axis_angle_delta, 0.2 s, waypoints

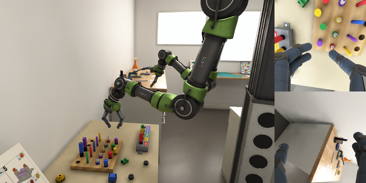R 569 -374 320, 80 -25 -54, 52 -16 84, 126, tips 0 -75 146, 12 74 147, -12 74 147. L 557 146 150, -6 -2 -100, 94 34 -6, 34, tips 0 26 145, 12 -25 147, -12 -25 147. Base. Camera 73 889 594, 40 -87 -28, -91 -42 0

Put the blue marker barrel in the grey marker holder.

right position: 0.0 0.0 0.0; rotation: -0.58 0.01 0.82 0.5; index: 0.0 0.0 0.0; middle: 0.0 0.0 0.0
left position: 6.8 10.3 -0.5; rotation: -0.02 0.06 1.00 2.4; gripper: 3.4; thumb: 0.0 0.0 0.0; index: 0.0 0.0 0.0; middle: 0.0 0.0 0.0
base: 0.0 0.0 0.0
